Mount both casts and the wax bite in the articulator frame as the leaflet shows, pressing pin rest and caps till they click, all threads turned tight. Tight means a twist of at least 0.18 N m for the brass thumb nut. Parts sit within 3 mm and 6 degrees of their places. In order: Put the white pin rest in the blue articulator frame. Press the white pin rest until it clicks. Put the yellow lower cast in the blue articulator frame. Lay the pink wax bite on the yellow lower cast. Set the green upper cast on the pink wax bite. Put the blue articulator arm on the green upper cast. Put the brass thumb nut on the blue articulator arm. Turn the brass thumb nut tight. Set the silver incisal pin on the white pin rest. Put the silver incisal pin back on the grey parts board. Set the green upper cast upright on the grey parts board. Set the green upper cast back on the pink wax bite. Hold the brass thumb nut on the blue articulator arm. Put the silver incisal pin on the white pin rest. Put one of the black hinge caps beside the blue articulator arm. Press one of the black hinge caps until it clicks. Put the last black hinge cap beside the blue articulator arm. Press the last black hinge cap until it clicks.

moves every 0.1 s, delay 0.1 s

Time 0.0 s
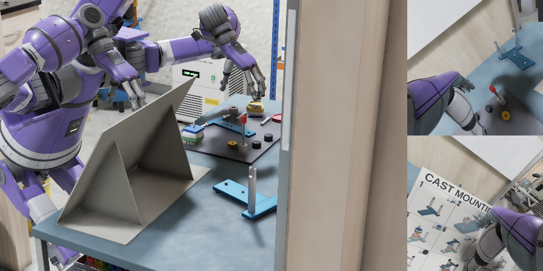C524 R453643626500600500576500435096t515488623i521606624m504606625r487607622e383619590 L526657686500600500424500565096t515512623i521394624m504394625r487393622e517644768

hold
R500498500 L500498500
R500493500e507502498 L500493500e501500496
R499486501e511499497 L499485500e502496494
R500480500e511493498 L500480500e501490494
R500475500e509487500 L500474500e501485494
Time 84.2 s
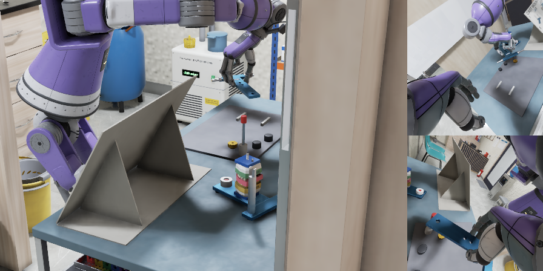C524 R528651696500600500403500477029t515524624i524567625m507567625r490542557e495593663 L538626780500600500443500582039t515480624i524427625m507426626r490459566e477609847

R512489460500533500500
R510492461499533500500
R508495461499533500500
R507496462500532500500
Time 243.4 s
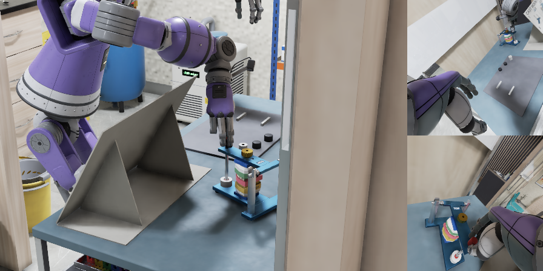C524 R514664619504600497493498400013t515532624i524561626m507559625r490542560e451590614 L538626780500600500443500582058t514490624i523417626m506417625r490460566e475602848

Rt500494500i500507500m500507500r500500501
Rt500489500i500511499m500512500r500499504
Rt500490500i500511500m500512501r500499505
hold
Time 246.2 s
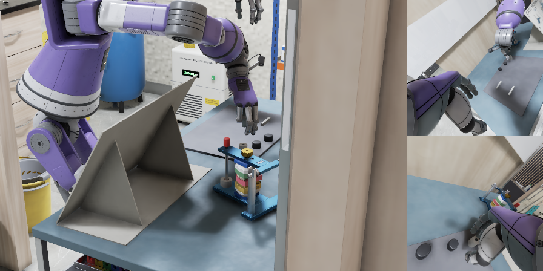C524 R532680678500600499519499402039t515520624i524574626m507573626r490541566e490597648 L538626780500600500443500582058t514490624i523417626m506417625r490460566e475602848

hold
hold
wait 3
R501501500
R506508501
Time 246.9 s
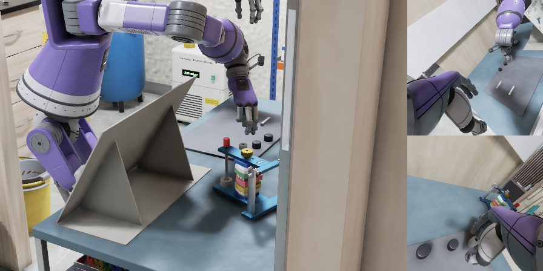C524 R532680678500600499519500402039t515520624i524574626m507573626r490541566e490597648 L538626780500600500443500582058t514490624i523417626m506417625r490460566e475602848

R511516503
R515523504
R515526504
R511525502
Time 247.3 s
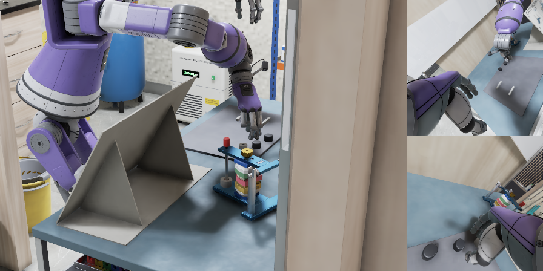C524 R536687679499600499519500402039t515520624i524574626m507573626r490541566e492604653 L538626780500600500443500582058t514490624i523417626m506417625r490460566e475602848

R506519501
R502511501
hold
hold
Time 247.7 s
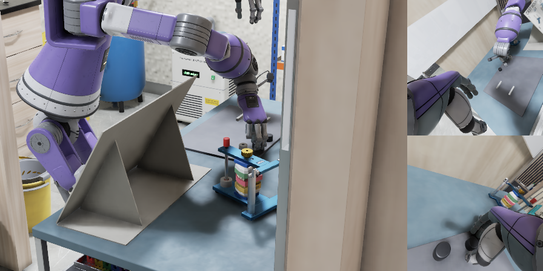C524 R538693679499600499519500402039t515520624i524574626m507573626r490541566e492608655 L538626780500600500443500582058t514490624i523417626m506417625r490460566e475602848

hold
Rt500505500i500494500m500494500
hold
Rt500505500i500493499
Rt500504500i500494499m500495499
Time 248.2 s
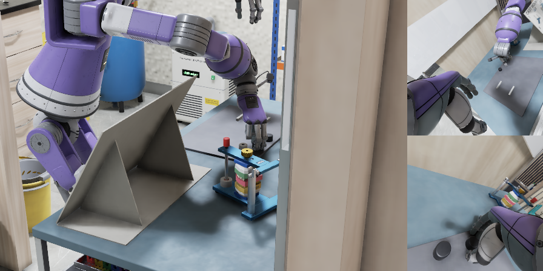C524 R538693679500600499519500402030t515524624i524569626m507568626r490541566e492608655 L538626780500600500443500582058t514490624i523417626m506417625r490460566e475602848

Rt500504500m500497500
hold
Rt501507499i499497500m499496499
Rt502523492i498489497m499489495r500500497
